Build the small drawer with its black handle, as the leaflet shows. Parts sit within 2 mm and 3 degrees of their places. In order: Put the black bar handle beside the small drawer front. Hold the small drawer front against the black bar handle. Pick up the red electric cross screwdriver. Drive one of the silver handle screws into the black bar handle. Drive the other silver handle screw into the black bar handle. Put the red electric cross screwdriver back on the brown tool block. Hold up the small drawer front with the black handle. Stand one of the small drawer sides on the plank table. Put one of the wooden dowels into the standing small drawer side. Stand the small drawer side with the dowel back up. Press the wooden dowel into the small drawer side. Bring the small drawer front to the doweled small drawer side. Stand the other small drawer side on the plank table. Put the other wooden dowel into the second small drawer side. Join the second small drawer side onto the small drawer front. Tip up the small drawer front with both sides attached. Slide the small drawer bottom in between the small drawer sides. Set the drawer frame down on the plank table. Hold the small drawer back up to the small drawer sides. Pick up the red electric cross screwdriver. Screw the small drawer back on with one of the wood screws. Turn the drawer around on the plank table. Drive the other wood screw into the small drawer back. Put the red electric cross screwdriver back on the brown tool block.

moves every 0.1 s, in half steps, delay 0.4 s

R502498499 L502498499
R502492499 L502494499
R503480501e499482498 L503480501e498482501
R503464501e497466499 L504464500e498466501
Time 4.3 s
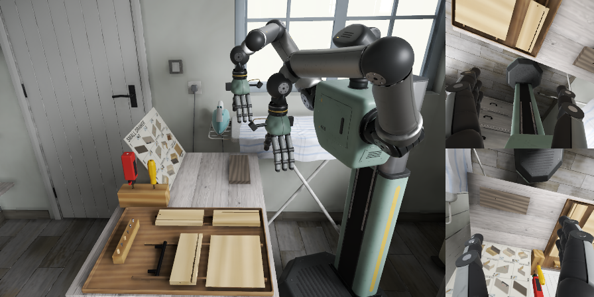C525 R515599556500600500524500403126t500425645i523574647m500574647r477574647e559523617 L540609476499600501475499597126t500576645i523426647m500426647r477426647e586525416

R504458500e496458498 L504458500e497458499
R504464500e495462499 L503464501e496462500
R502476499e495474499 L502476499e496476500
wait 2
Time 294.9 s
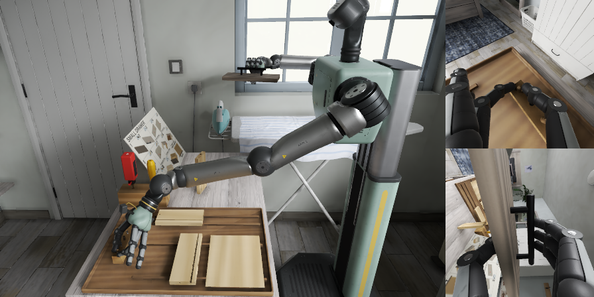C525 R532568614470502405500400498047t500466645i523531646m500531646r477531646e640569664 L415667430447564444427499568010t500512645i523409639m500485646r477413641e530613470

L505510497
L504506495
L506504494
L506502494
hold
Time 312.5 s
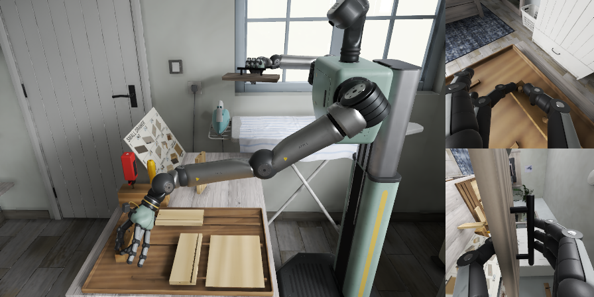C525 R532568614470502405500400498047t500465645i523530646m500530646r477530646e640569664 L417667431447564445427499568011t500515644i523418643m500486646r477418643e532615471

Li500501500m500498501r500501500
Li500497498r500497499
Lt500499501i500495498m500500501r500495498
L502498496t500498500i500497499m500502500r500497499
Lt500497499i500501501m500504499r500501500
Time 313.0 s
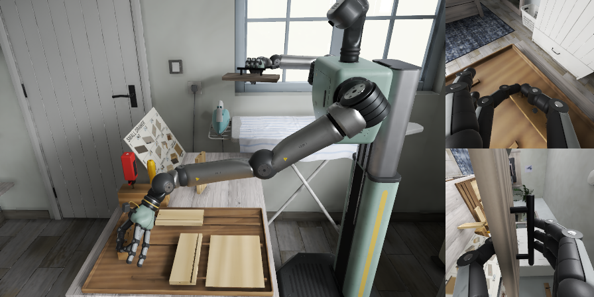C525 R532569614470502405500400498047t500465645i523530646m500530646r477530646e640569664 L417667432447565445427499568000t500510642i523420644m500495643r477420644e532615471

Lt500495499i500503501m500506498r500503501
Li500503501m500506498r500503501
Lt500494498i500503501m500508497r500503501
Rm500479494 L503498498t500501502i500478485m500498503r500478485
Lt500498502i500477485m500500503r500477485
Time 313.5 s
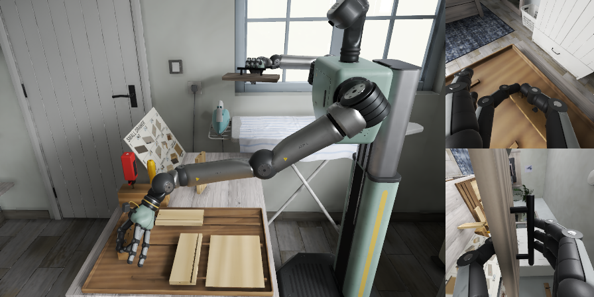C525 R532568614470502405500400498047t500465645i523530646m500530646r477530646e641569663 L417667432447565445427499568000t500510643i523418643m500495644r477418643e532615471

Lt500497501m500501502
Lt500499500m500501500
Lt500494497i500501500m500509496r500500501
Lt500491496i500506505m500514493r500505505
Lt500489495i500506505m500516492r500506505
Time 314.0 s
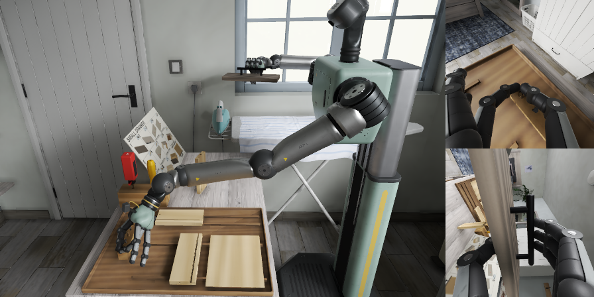C525 R532568614470502405500400498047t500465645i523530646m500530646r477530646e640569663 L417667432447565445427499568000t500509645i523401632m500493647r477401632e532616471

Lt500496499i500506505m500505498r500508506
Li500506505
Lt500497498i500507505m500504498r500505503
Lt500497498i500503502r500504503
Li500499499r500503502
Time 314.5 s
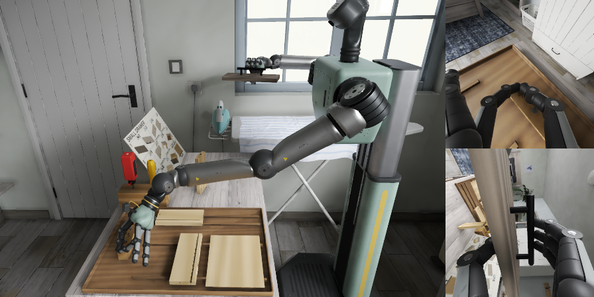C525 R532569614470502405500400498047t500465645i523530646m500530646r477530646e640569664 L417667432447565445427499568000t500508645i523403634m500495646r477403634e532615471

Li500499499
Lt500494497i500501501m500509496
Lt500495498i500504502m500507497r500503501
Rr500480495 Li500503502r500503502
hold
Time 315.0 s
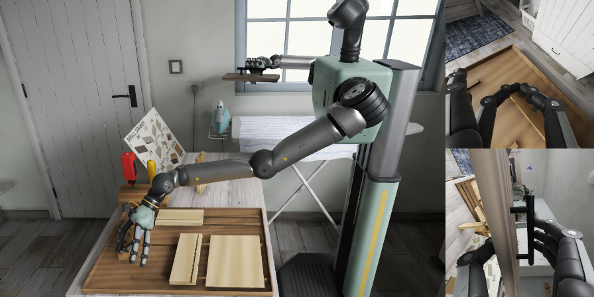C525 R532569614470502405500400498047t500465645i523530646m500530646r477530646e640569663 L417667432447565445427499568000t500509645i523408638m500495646r477410639e532616471

Li500502501m500507497
hold
hold
hold
hold
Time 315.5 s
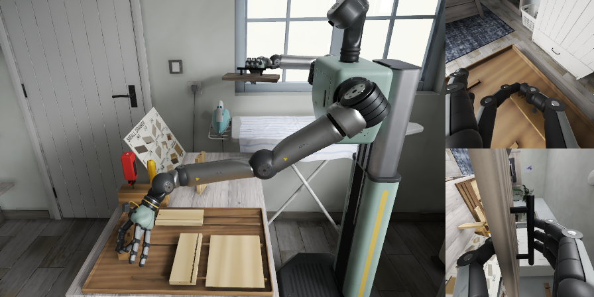C525 R532569614470502405500400498047t500465645i523530646m500530646r477530646e640569663 L417667432447565445427499568000t500508645i523412640m500495646r477413641e532616471

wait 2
L503496498t500496499i500499499m500506498r500499499
L503492498t500498500i500493495m500503499r500493495
L504492500t500504500i500486490m500495500r500487491
L507492503t500508500i500486490m500490500r500487491
L508494505t500511500m500487500r500491492
L507494503m500490500
L507494503t500506500r500497498
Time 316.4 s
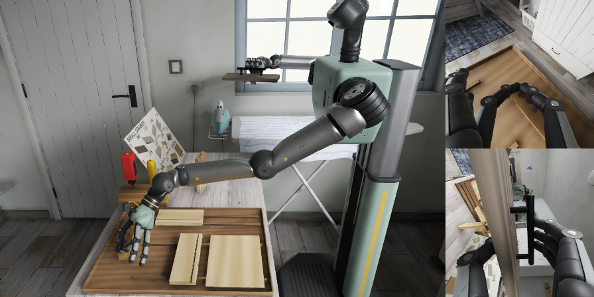C525 R532569614470502405500400498047t500465645i523530646m500530646r477530646e640569663 L417666432447565445427499568000t500509645i523407636m500494647r477407637e532616471

L508494502
Lr500497497
hold
L502498499
hold
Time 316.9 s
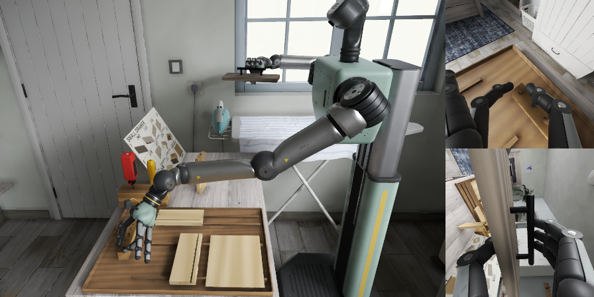C525 R532569614470502405500400498047t500465645i523530646m500530646r477530646e640569663 L419665433447565445427499568021t500520645i523398630m500481646r477399630e534618471

hold
hold
hold
hold
hold
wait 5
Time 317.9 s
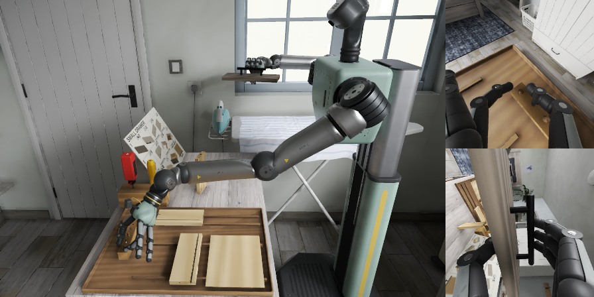C525 R532569614470502405500400498047t500465645i523530646m500530646r477530646e640569663 L418665433447565445427499568022t500521645i523398630m500481646r477397629e533618471

hold
hold
hold
hold
hold
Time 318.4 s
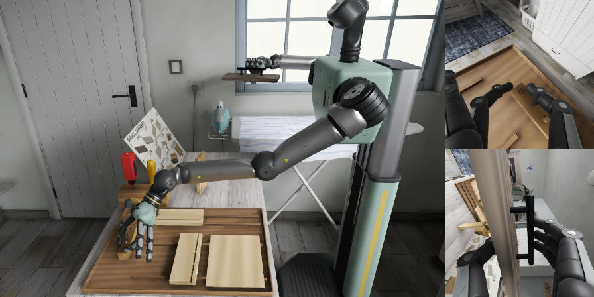C525 R532569614470502405500400498047t500465645i523530646m500530646r477530646e640569663 L418665433447565445427499568022t500521645i523398630m500481646r477397629e533618471

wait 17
L504498500
L503498501
L504498502
L504498502
L503502501
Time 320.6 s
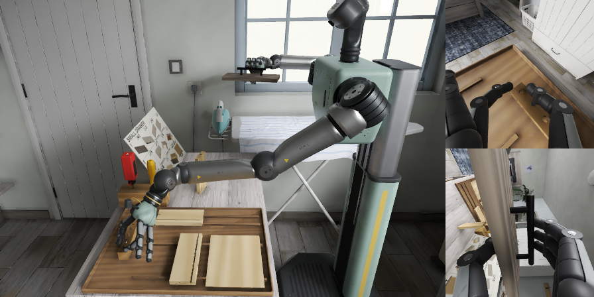C525 R532569614470502405500400498047t500465645i523530646m500530646r477530646e640569663 L419665433447565445427499568022t500521645i523398630m500481646r477397629e534618471

L502506499
L502506496
L502504496
L503506498
L503504498
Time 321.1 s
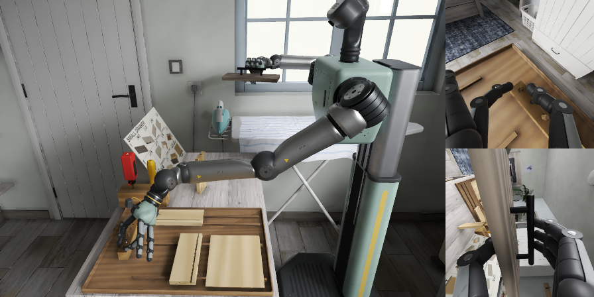C525 R532569614470502405500400498047t500465645i523530646m500530646r477530646e640569663 L419666434447565445427499568022t500521645i523398630m500481646r477397629e534618472

L503502498
hold
hold
hold
hold
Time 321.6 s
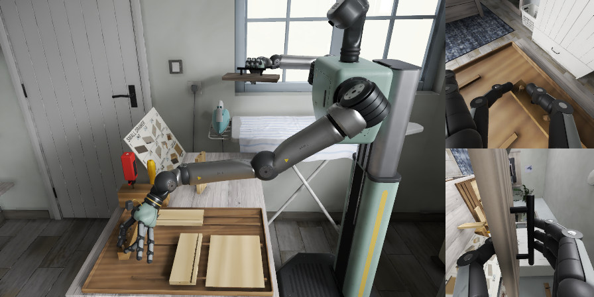C525 R532569614470502405500400498047t500465645i523530646m500530646r477530646e640569663 L419667434447565445427499568022t500521645i523398630m500481646r477397629e534618472

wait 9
Lt500501500
hold
Lm500500501
hold
hold
hold
hold
hold
hold
Lm500500499
hold
hold
L502498499
L500498500t500498500m500501500
Lt500495500m500504500
hold
Lt500495500m500504500
Lt500495500m500505500
Lt500495500m500499500
Lt500495500m500499500
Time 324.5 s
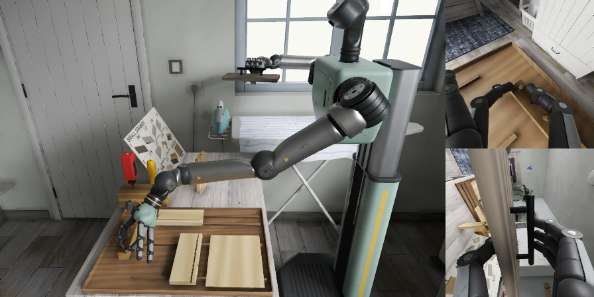C525 R532569614470502405500400498047t500465645i523530646m500530646r477530646e640569664 L418667434447565445427499568018t500519645i523398630m500483646r477397629e533617472

Lt500498499m500505499r500501501
L503498498t500495498i500504504m500510497r500505504
Li500506505r500506505
Lt500496498i500506505r500506505
Ri500480494 Li500506505r500506505
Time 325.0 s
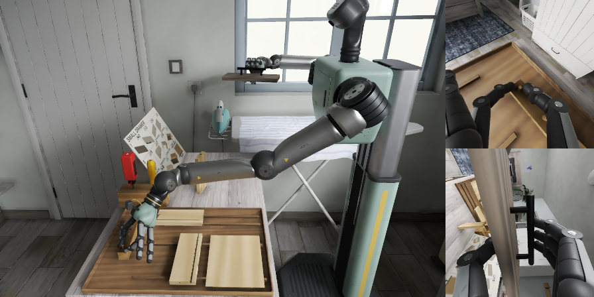C525 R532569614470502405500400498047t500465645i523530646m500530646r477530646e640569664 L418667435447565445427499568012t500514645i523398630m500483647r477397629e533617472

Lt500499499i500506505m500502499r500506505
Lt500501500i500504503m500499500r500507505
Li500500499r500503502
Lt500500501i500497498m500501500r500499499
Lt500499500i500500499r500499499
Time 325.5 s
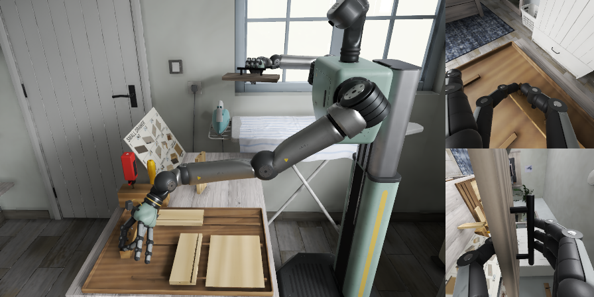C525 R532568614470502405500400498047t500465645i523530646m500530646r477530646e640569663 L419667434448565445427499568001t500510644i523405636m500491645r477405636e533617472

Lt500499500i500502501
Li500500499m500502500r500501501
Rr500481495 Lt500501500i500494496m500501500r500499499
Lt500504501m500496501r500493495
Lt500507501i500487489m500493501r500490492
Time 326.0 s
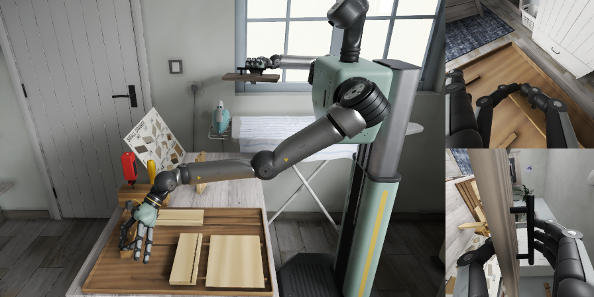C525 R532568614470502405500400498047t500465645i523530646m500530646r477530646e641569663 L418667434447565445427499568002t500511644i523407637m500491645r477409638e533617472

Li500490492m500493501r500490492
Li500492493
Li500496496
L503496498
hold
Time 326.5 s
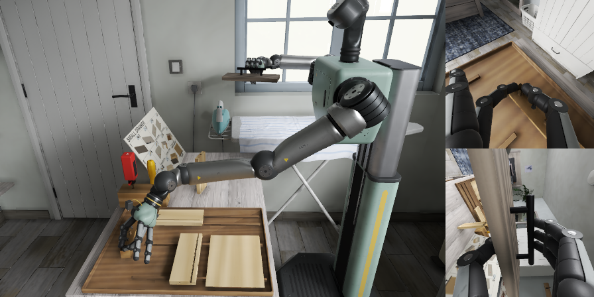C525 R532569614470502405500400498047t500465645i523530646m500530646r477530646e641569663 L418667434447565445427499568009t500514645i523403634m500487646r477402633e533617472

hold
hold
L504498500
L505498501e501502495
L507498503e504504495
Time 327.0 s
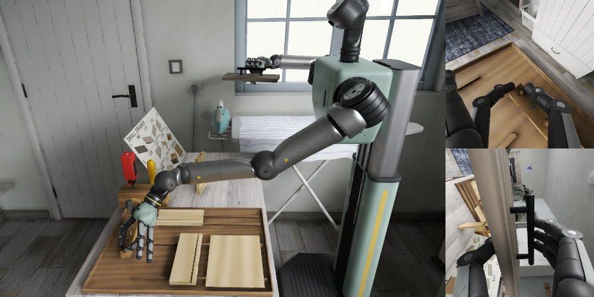C525 R532569614470502405500400498047t500465645i523530646m500530646r477530646e640569663 L419667434447565445427499568015t500517645i523398629m500484646r477397629e533617472

L508498502e503502501
Rt500537486 L508498505
L508500505
L507500503
L504498500
hold
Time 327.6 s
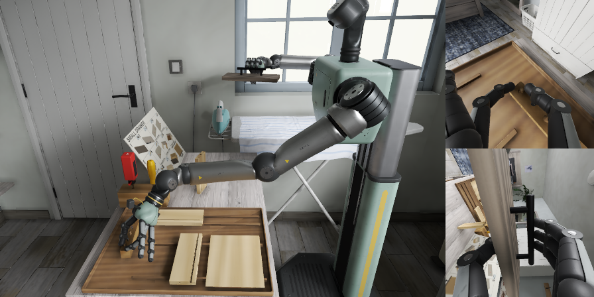C525 R532568614470502405500400498047t500465645i523530646m500530646r477530646e640568663 L420667436447565445427499568015t500517645i523398629m500484646r477397629e535619472

hold
hold
hold
hold
hold
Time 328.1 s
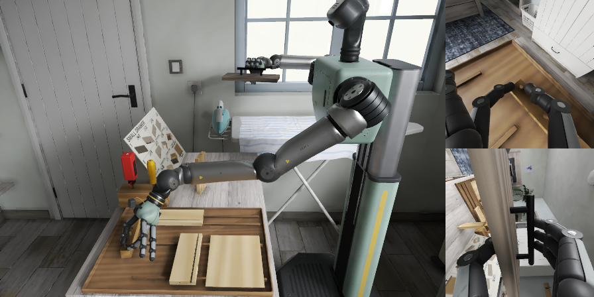C525 R532569614470502405500400498047t500466645i523530646m500530646r477530646e640568663 L420667436447565445427499568016t500518645i523398629m500484646r477397629e535619472

hold
hold
hold
hold
hold
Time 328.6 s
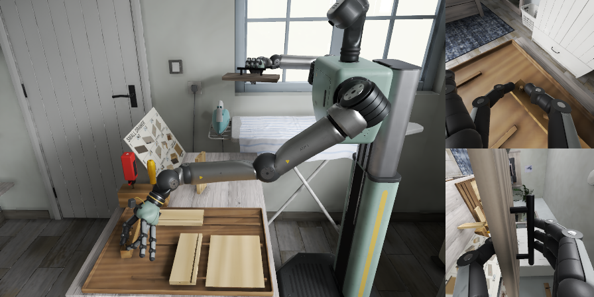C525 R532569614470502405500400498047t500466645i523530646m500530646r477530646e640568663 L420667436447565445427499568016t500518645i523398629m500484646r477397629e535619472

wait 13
L503498501
hold
L503500501
hold
L503502498
L503504498
hold
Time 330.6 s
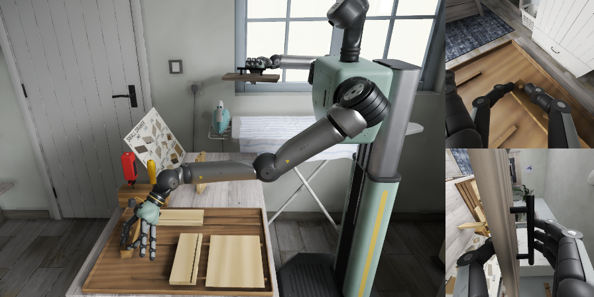C525 R532569614470502405500400498047t500466645i523530646m500530646r477530646e640568663 L420667436447565445427499568016t500518645i523398629m500484646r477397629e535619472

hold
hold
hold
Lm500500501
hold
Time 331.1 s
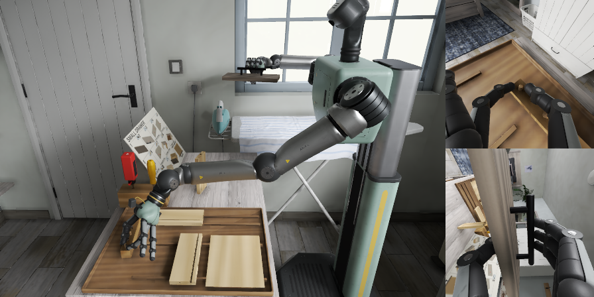C525 R532568614470502405500400498047t500466645i523530646m500530646r477530646e640568664 L420667437447564444427499568016t500518645i523398629m500484646r477397629e535619472

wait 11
Ri500480495
hold
hold
hold
hold
hold
hold
hold
